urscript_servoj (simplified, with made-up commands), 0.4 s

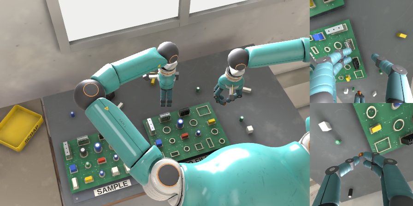R joints 130 62 -88 118 105 -78 7, 434 -88 92, 1 3 -100, 27 96 3, 7, tips 0 -13 144, 12 12 146, -12 12 146. L joints 130 66 -87 108 -72 86 58, 478 135 115, -3 1 -100, 98 -19 -3, 47, tips 0 33 145, 12 -32 147, -12 -32 146. Torso joints 364. Base. Camera -328 350 1289, 55 -12 -83, -20 -98 1
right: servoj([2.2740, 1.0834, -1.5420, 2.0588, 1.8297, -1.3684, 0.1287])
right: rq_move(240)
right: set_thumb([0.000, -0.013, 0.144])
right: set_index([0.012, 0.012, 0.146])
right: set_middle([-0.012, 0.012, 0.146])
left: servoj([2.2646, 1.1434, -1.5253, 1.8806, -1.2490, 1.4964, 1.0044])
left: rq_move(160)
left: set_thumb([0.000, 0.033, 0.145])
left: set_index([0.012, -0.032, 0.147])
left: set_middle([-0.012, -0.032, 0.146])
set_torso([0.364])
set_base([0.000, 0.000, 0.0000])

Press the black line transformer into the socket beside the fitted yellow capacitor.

right: servoj([2.2948, 1.0421, -1.5175, 2.1412, 1.8425, -1.3529, 0.2151])
right: rq_move(255)
right: set_thumb([0.000, 0.004, 0.136])
right: set_index([0.012, -0.001, 0.140])
right: set_middle([-0.012, -0.002, 0.140])
left: servoj([2.2238, 1.2692, -1.5404, 1.7384, -1.2797, 1.5306, 0.5503])
